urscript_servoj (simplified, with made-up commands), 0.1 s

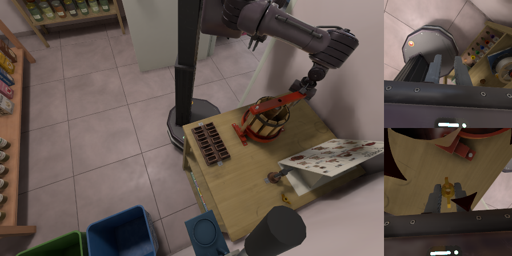R joints 88 24 -121 80 -63 2 -94, 501 -164 868, -4 -8 -100, -88 48 0, 22. L joints 89 58 -126 131 -60 -24 -143, 280 213 895, 0 0 -100, 86 -50 0, 22. Torso joints 824. Base. Camera -8 -835 1618, -1 48 -87, 99 14 6
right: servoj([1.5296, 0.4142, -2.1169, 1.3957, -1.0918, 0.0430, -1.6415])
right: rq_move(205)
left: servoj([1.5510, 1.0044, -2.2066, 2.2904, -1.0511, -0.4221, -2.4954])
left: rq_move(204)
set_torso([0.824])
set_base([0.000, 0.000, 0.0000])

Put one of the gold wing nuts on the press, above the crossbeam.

right: servoj([1.6143, 0.4707, -2.0419, 1.4788, -1.2089, 0.0877, -1.4966])
right: rq_move(255)
set_base([0.000, 0.000, 0.0001])
